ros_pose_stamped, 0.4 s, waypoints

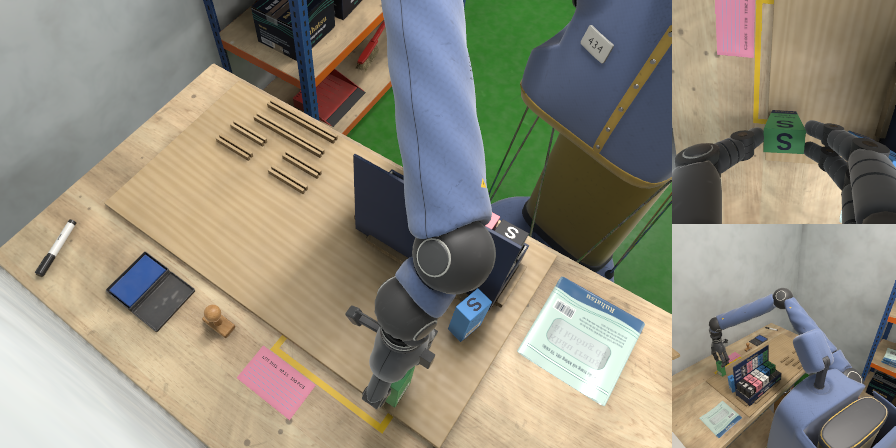R 820 161 1030, 0 0 -100, -95 -30 0, 50, tips 0 -36 176, 15 36 178, -15 37 178. Base. Camera 1016 328 1916, -28 -43 -86, -80 60 -5
pose: {position: {x: 0.8204, y: 0.1614, z: 1.0301}, orientation: {x: -0.806, y: 0.592, z: 0.000, w: 0.001}}
gripper: {position: 0.0503}
thumb: {thumb_x: 0.0000, thumb_y: -0.0364, thumb_z: 0.1765}
index: {index_x: 0.0152, index_y: 0.0362, index_z: 0.1782}
middle: {middle_x: -0.0152, middle_y: 0.0365, middle_z: 0.1779}
base: {forward: 0.0000, left: 0.0000, turn_left: 0.000}

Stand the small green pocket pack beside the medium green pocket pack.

pose: {position: {x: 0.8047, y: 0.1427, z: 1.1147}, orientation: {x: -0.759, y: 0.651, z: 0.000, w: 0.002}}
gripper: {position: 0.0344}
thumb: {thumb_x: 0.0000, thumb_y: -0.0278, thumb_z: 0.1748}
index: {index_x: 0.0152, index_y: 0.0297, index_z: 0.1772}
middle: {middle_x: -0.0152, middle_y: 0.0305, middle_z: 0.1769}
base: {forward: 0.0000, left: -0.0001, turn_left: 0.000}
